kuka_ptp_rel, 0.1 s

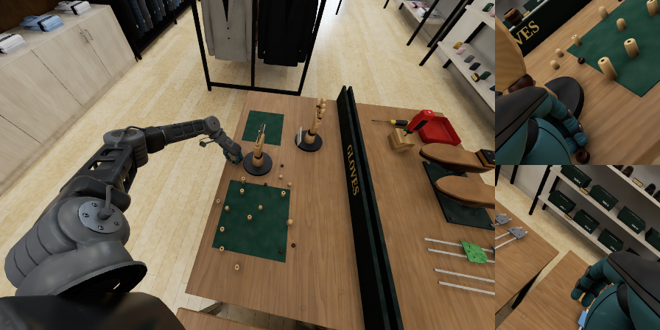R joints 36 106 -28 131 -110 78 -103, 422 -458 1123, 0 1 -100, 76 -65 0, 56, tips 15 11 124, 24 82 125, 6 82 125, -10 41 66. L joints 25 65 -45 59 121 -58 -92, 470 534 755, 1 -1 -100, -54 84 -1, 21, tips 16 -29 124, 23 -65 125, 6 -65 126, -10 -40 66. Torso joints 368. Base. Head 53 56. Camera 203 57 1520, 34 45 -83, 80 -60 0

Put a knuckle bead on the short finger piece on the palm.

R: GRIP(55.7)
L: GRIP(17.2)
L: SET_thumb({thumb_x 0.0, thumb_y -4.0, thumb_z 0.0})
L: SET_index({index_x 0.0, index_y 4.1, index_z 1.0})
L: SET_middle({middle_x 0.0, middle_y 5.1, middle_z 0.7})
